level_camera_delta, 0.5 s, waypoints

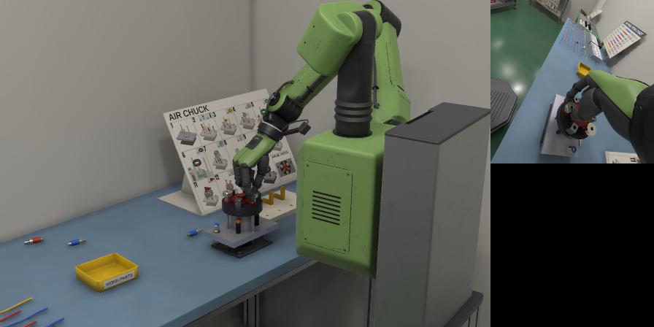R 16 628 1624, 1 100 -1, -84 0 -55, 1, tips 1 36 124, 28 59 126, 7 45 69, -10 42 61. Base. Camera 778, 0 32 95, 100 0 0

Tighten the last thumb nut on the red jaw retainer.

R500500500500500500499t513504498i492496497m500500499r500500500 B500500500
